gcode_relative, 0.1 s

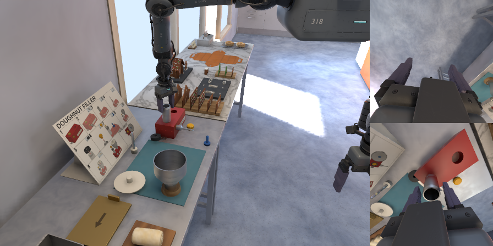R -153 -600 156, 0 0 -100, -71 71 0, 58. L 463 -6 270, 0 0 -100, 0 -100 0, 94. Base. Camera 1027 -455 827, -84 -4 -54, -5 100 0

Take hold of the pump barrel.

T1 G91 G1 X0.0 Y0.0 Z0.0 A0.0 B0.0 C0.0 S37.5
